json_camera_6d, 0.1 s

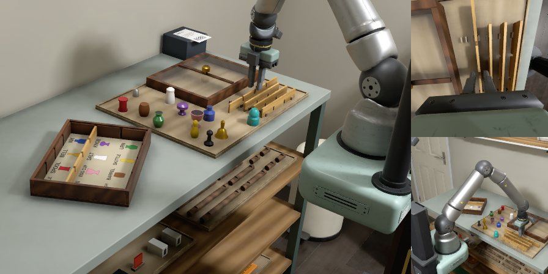R 153 -161 1971, -8 88 47, 82 33 -47, 18. Camera 834, 8 -88 -47
{"arm": {"position": [0.153, -0.161, 1.971], "rotation": [0.566, -0.351, 0.746, 0.820, 0.327, -0.469], "gripper": 0.018}}

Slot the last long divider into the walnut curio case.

{"arm": {"position": [0.151, -0.146, 1.979], "rotation": [0.566, -0.351, 0.745, 0.820, 0.328, -0.468], "gripper": 0.018}}
